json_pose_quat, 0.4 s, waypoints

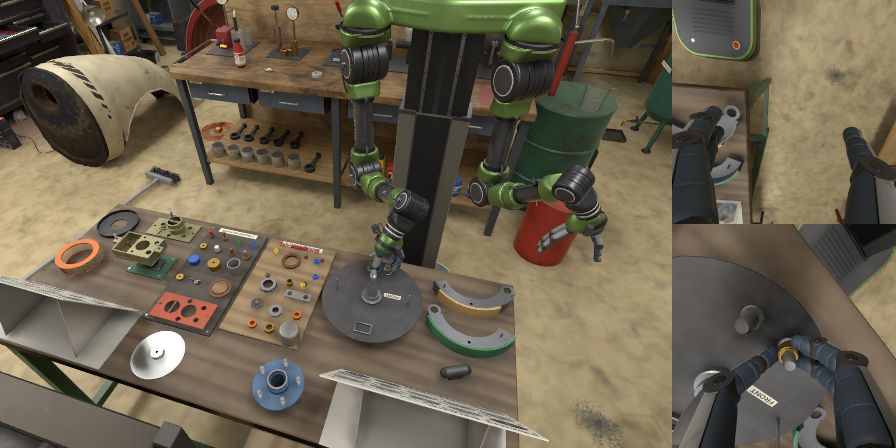R 429 -38 64, -2 1 -100, -77 64 3, 12, tips 0 -13 145, 12 16 146, -12 17 146. L 307 456 171, 0 0 -100, -1 100 0, 126, tips 0 75 145, 12 -74 147, -12 -74 147. Base. Camera 1234 69 998, -69 -23 -68, -31 95 -1
{"right": {"position": [0.429, -0.038, 0.064], "rotation": [0.007, 0.427, -0.904, -0.011], "gripper": 0.012, "thumb": [0.000, -0.013, 0.145], "index": [0.012, 0.016, 0.146], "middle": [-0.012, 0.017, 0.146]}, "left": {"position": [0.307, 0.456, 0.171], "rotation": [0.000, -0.006, 1.000, -0.001], "gripper": 0.126, "thumb": [0.000, 0.075, 0.145], "index": [0.012, -0.074, 0.147], "middle": [-0.012, -0.074, 0.147]}, "base": [0.000, 0.000, 0.000]}

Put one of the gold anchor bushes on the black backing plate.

{"right": {"position": [0.430, -0.038, 0.068], "rotation": [0.006, 0.427, -0.904, -0.011], "gripper": 0.016, "thumb": [0.000, -0.016, 0.145], "index": [0.012, 0.018, 0.146], "middle": [-0.012, 0.019, 0.147]}, "left": {"position": [0.308, 0.456, 0.171]}}
